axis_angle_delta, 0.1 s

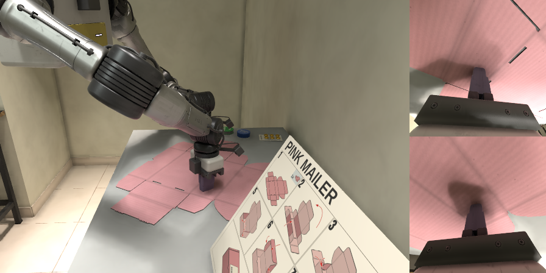R 457 -87 15, 0 0 -100, 71 -70 0, 0. L 387 157 15, 0 0 -100, 10 -100 0, 0. Base. Camera 616 -825 483, -20 90 -38, 98 22 0

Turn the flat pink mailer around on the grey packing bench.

right position: 2.1 0.4 -0.5; rotation: 0.00 0.00 1.00 8.5; gripper: 0.0
left position: -2.3 -1.3 -0.3; rotation: 0.00 0.00 1.00 8.5
base: 0.0 0.0 0.0
